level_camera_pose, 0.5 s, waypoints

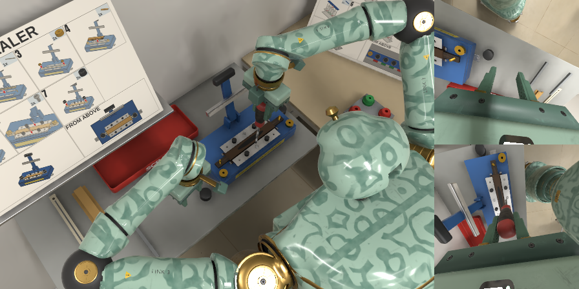R 120 851 576, 0 100 -2, 69 -1 -73, 29. L -62 954 388, 0 100 0, -64 0 -76, 44. Base. Camera 1096, 1 87 49, 100 -1 0
R530713394500600498569499427029 L484738347500600500436500424044 B500500500

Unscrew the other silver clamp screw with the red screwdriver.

R531713393500600498527498404000
